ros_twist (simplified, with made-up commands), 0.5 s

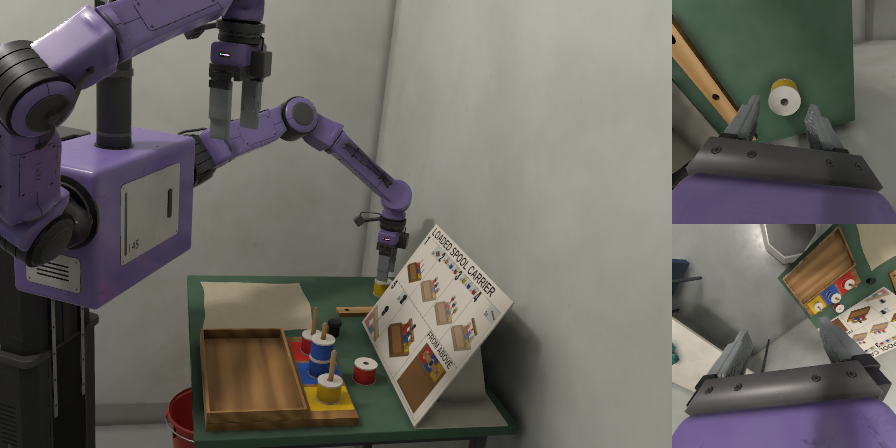R 339 -118 1355, 0 0 -100, 0 100 0, 94. L 465 618 867, 0 0 -100, 1 100 0, 64. Base. Camera 769 -1071 1569, -25 91 -32, 95 29 10

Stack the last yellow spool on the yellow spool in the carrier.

right_twist: {linear: {x: 0.000, y: 0.000, z: 0.000}, angular: {x: 0.00, y: 0.00, z: 0.00}}
right_gripper: {position: 0.094}
left_twist: {linear: {x: -0.003, y: -0.001, z: -0.039}, angular: {x: 0.00, y: 0.00, z: 0.00}}
left_gripper: {position: 0.064}
cmd_vel: {linear: {x: 0.000, y: 0.000}, angular: {z: 0.000}}
